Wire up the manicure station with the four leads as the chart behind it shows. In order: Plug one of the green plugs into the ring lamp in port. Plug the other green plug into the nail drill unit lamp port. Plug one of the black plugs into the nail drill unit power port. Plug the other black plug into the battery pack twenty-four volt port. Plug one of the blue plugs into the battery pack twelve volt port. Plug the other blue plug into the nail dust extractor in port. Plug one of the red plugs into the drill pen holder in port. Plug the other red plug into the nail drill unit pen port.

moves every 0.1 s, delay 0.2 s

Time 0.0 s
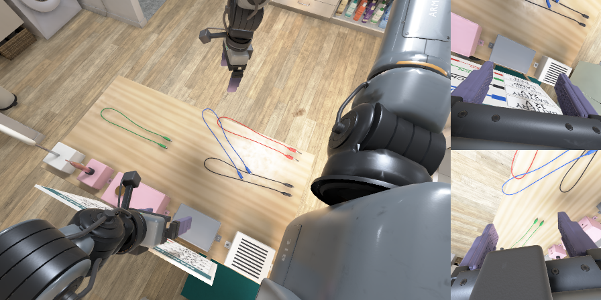C568 R499632368483599501521505402094e581544355 L464629258524595520596480480094e416551179 E435568

hold
B499496503
B497486512
B494473523
B491461533
B489451541
B488444546
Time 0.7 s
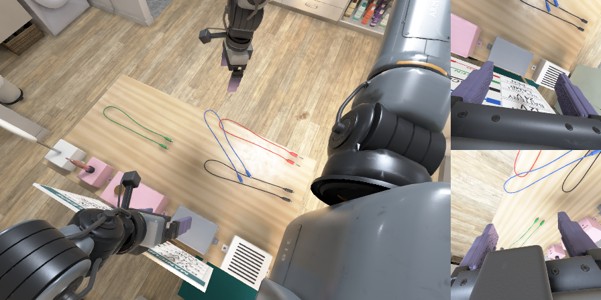C568 R499632368483599501521505402094e581544355 L464629258524595520596480480094e416551179 E435568

B487441549
B488442549
B489446545
B490453539
B491463532
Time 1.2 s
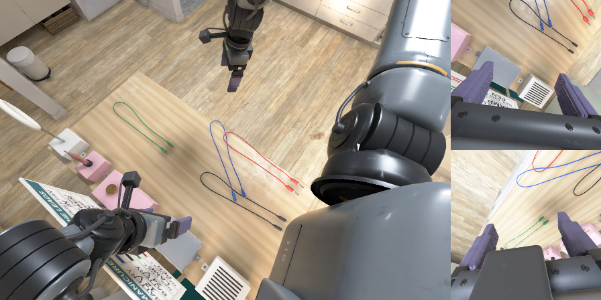C568 R499632368483599501521505402094e581544355 L464629259524595520596480480094e416551178 E435568

B494475522
B497488511
hold
hold
hold
